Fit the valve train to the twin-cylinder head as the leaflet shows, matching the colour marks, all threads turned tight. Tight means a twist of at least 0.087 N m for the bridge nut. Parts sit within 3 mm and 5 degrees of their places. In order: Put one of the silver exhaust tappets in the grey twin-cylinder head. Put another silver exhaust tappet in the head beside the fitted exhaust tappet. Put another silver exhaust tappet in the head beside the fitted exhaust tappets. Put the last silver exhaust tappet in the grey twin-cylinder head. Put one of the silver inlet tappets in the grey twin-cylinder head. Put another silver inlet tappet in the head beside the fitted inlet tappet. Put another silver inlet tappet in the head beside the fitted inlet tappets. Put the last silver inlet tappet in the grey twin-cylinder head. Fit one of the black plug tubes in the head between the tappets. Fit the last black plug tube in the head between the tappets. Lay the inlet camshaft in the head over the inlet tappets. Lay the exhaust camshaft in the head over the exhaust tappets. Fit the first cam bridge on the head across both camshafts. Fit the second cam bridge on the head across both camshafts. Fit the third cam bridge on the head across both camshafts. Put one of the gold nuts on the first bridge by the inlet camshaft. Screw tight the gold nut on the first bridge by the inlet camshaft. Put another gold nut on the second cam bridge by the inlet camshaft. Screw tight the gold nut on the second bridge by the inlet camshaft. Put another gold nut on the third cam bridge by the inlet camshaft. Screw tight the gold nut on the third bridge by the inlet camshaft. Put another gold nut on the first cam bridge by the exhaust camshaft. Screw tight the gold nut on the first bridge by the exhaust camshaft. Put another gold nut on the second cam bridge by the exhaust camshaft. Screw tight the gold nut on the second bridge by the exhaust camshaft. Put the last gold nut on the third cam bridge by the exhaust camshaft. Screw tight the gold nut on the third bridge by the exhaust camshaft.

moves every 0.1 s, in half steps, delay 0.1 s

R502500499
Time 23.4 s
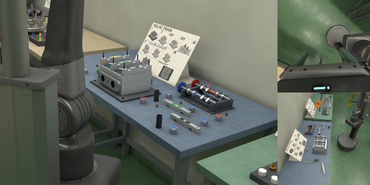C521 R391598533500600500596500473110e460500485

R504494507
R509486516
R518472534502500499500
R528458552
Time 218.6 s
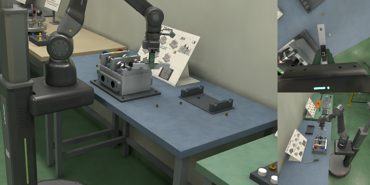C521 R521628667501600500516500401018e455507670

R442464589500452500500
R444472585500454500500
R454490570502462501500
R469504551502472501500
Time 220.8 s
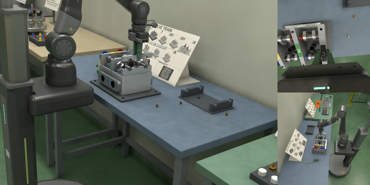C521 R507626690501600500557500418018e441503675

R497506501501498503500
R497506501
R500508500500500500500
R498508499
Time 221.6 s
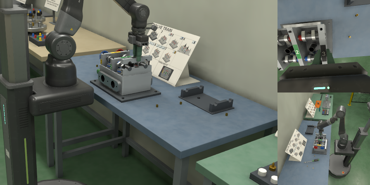C521 R506630690500600500557500418018e444504677

R498510499
R498510499
R498508499
R498508499
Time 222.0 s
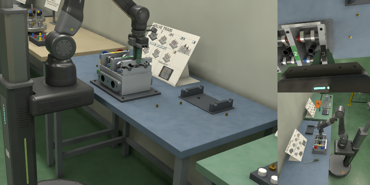C521 R507633690500600500557500418018e446505678

R497510501
R497510501
R498510499
R498510499
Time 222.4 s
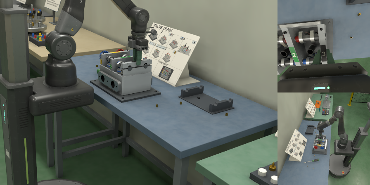C521 R506635690500600500557500418018e448506679

R500506500
hold
R498498499
hold
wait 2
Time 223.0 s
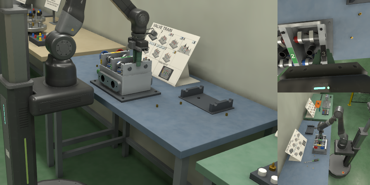C521 R506636690500600500557500418018e449506679

hold
hold
R499500502500500500512
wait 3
R498498499
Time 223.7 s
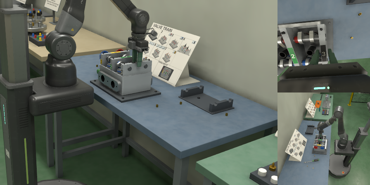C521 R507636690500600500557500418030e449506679

hold
hold
hold
R498486499
R498472499500498500500
